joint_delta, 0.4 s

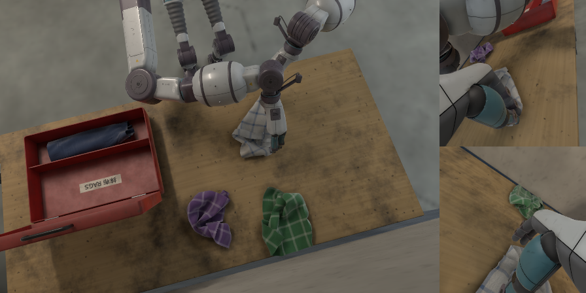R joints 110 15 -71 94 38 -101 75, 818 89 857, -3 -3 -100, 98 -19 -2, 107, tips 21 -6 153, 30 119 155, 6 123 154. L joints 98 59 -56 125 80 -68 6, 635 144 879, 1 0 -100, -57 82 -1, 0, tips 20 -51 154, 30 -61 154, 5 -65 155. Torso joints 288. Base. Camera 1165 -187 2020, -29 6 -96, 30 95 -4

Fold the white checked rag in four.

R512471488472504434574469t500516500i500483500m500482500 L499500499500499501500500t505464484i499521490m502512494 T501 B500500500
